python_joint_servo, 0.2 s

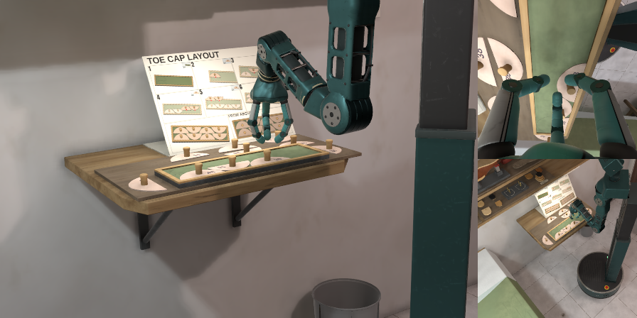R joints 33 -4 130 -18 -91 -154, 317 -188 75, 2 3 -100, -43 90 2, 30, tips 0 -23 152, 20 12 152, -20 11 152. Torso joints 770. Base. Camera -154 1396 459, 32 -91 -26, -95 -32 -3
arm.servo_j([0.579, -0.074, 2.273, -0.309, -1.587, -2.692])
arm.gripper.move(0.030)
arm.move_thumb(0.000, -0.023, 0.152)
arm.move_index(0.020, 0.012, 0.152)
arm.move_middle(-0.020, 0.011, 0.152)
torso.move(0.770)
base.move(0.000, 0.000, 0.000)

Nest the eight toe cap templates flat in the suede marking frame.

arm.servo_j([0.686, 0.031, 2.154, -0.277, -1.554, -2.751])
arm.gripper.move(0.029)
arm.move_index(0.020, 0.011, 0.152)
arm.move_middle(-0.020, 0.012, 0.152)
